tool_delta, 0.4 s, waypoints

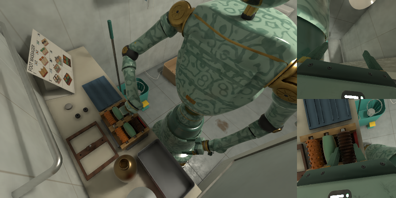R -95 792 458, -29 88 38, 79 0 62, 42. L 317 971 285, -75 64 16, -48 -36 -80, 110. Base. Camera 1606, 5 83 56, 100 -6 0

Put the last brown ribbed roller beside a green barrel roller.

R498500508500494500486 L500500500 B500500500
